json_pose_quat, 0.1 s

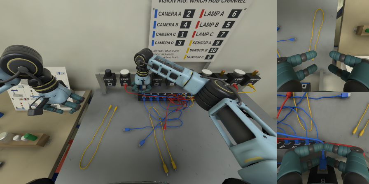R 525 -18 159, 0 3 -100, -7 100 3, 0, tips 19 -5 108, 19 7 107, -19 13 108, -19 -12 107. L 345 288 236, -1 0 -100, 0 100 0, 25, tips 19 21 109, 19 -21 109, -19 -21 109, -19 21 109. Base. Head 0 47. Camera 132 1 575, 68 0 -73, 0 -100 0
{"right": {"position": [0.525, -0.018, 0.159], "rotation": [0.001, -0.035, 0.999, 0.013], "gripper": 0.000, "thumb": [0.019, -0.005, 0.108], "index": [0.019, 0.007, 0.107], "middle": [-0.019, 0.013, 0.108], "ring": [-0.019, -0.012, 0.107]}, "left": {"position": [0.345, 0.288, 0.236], "rotation": [0.003, -0.001, -1.000, 0.000], "gripper": 0.025, "thumb": [0.019, 0.021, 0.109], "index": [0.019, -0.021, 0.109], "middle": [-0.019, -0.021, 0.109], "ring": [-0.019, 0.021, 0.109]}, "base": [0.000, 0.000, 0.000], "head": [0.000, 0.815]}

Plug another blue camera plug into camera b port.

{"right": {"position": [0.528, -0.018, 0.159], "rotation": [0.000, -0.034, 0.999, 0.012], "gripper": 0.001, "thumb": [0.018, 0.006, 0.098], "index": [0.019, -0.009, 0.093], "middle": [-0.019, -0.005, 0.093], "ring": [-0.019, 0.005, 0.093]}, "left": {"gripper": 0.026, "ring": [-0.019, 0.020, 0.109]}}
